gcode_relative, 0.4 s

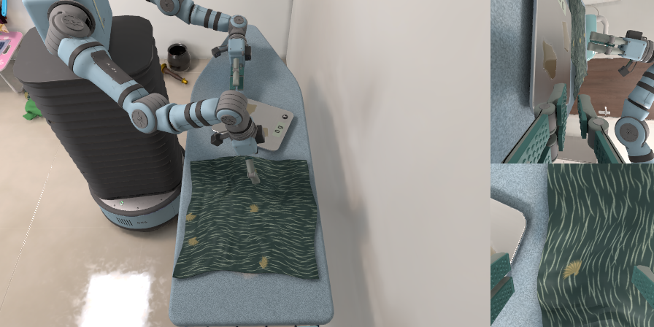R 492 -506 935, 27 2 -96, -13 -99 -6, 120. L 476 -203 943, -15 -96 -22, -9 -20 97, 12. Camera 379 -1061 1735, 8 56 -82, 99 -14 1

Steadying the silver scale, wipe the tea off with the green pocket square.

T1 G91 G1 X0.1 Y0.7 Z-1.5 A0.0 B0.0 C0.5 S102.0
T2 G91 G1 X-0.8 Y0.1 Z-1.7
